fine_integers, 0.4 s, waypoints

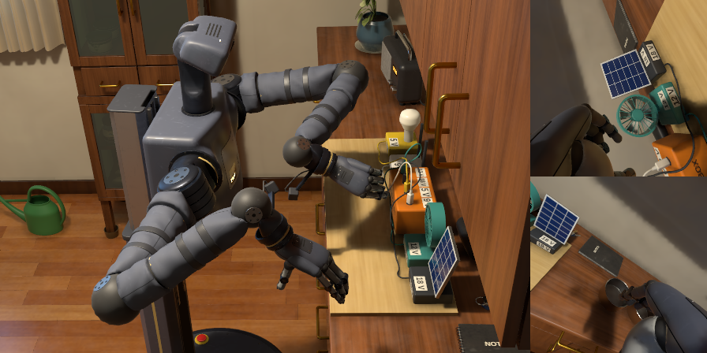R 369 -440 1129, 0 0 -100, 100 0 0, 96, tips 15 -12 123, 21 106 124, 4 106 125, -13 107 122, -28 104 102. L 481 -19 1076, 61 61 -50, -68 73 4, 23, tips 15 -20 125, 15 -73 126, 6 -43 74, -10 -40 66, -21 -39 59. Base. Camera 501 -1517 2130, -16 81 -56, 99 16 -4
36947,-44028,112915,-22212,-22207,-2,9600,1495,-1206,12306,2111,10566,12423,395,10633,12532,-1254,10669,12162,-2815,10436,10222,48099,-1875,107647,-7613,19980,4958,2271,1509,-2025,12458,1490,-7277,12583,644,-4315,7448,-1002,-3997,6591,-2150,-3892,5945,0,0,0

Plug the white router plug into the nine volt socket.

done
